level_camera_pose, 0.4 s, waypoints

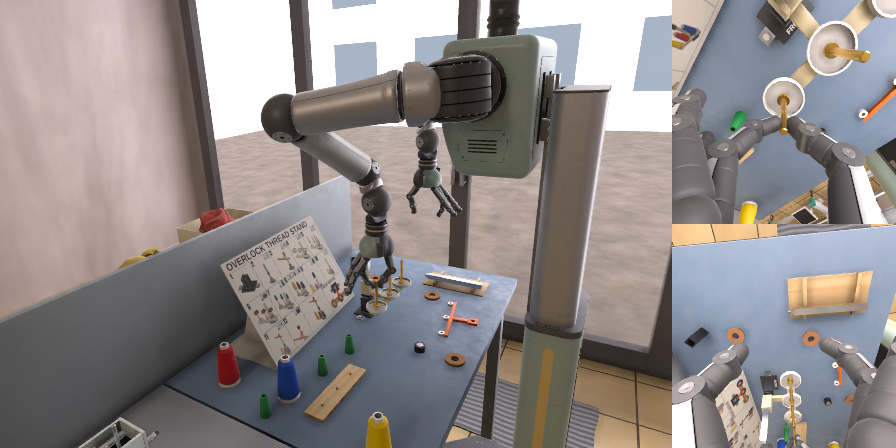R 283 454 1401, 0 100 0, 85 0 -52, 69, tips 0 -44 145, 23 103 129, 0 43 147, -23 100 132. L 84 548 1072, -1 100 1, 99 1 11, 2, tips 0 11 145, 23 -78 145, 0 -9 146, -23 -79 145. Base. Camera 701, -2 33 94, 100 5 0
R571614600500600500585500448069t500500500i500500500m500500500r500500500 L521637518499600501599501511002t500500500i500500500m500500500r500500500 B500500500

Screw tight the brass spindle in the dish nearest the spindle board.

Ri500499500r500503497 L521637518499600501593501464000t500488494m500517492
